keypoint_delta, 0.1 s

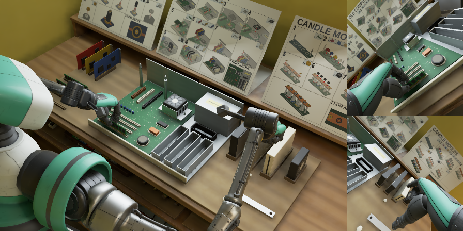R 239 843 790, 1 100 0, 47 -1 88, 72, tips 15 -12 123, 16 106 124, 6 44 75, -10 40 66, -21 39 60. L -208 969 1024, 4 100 7, -68 7 -73, 0, tips 14 -40 124, 23 -54 125, 5 -53 125, -10 -43 56, -22 -42 51. Base. Camera 1026, 0 68 74, 100 0 0

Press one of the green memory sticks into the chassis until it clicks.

R501501501498499496502500504t500500500i500500500m500500500r500500500l500500500 L499512502500500496500501496t503483493i499508497m500508496r500501500l500500500
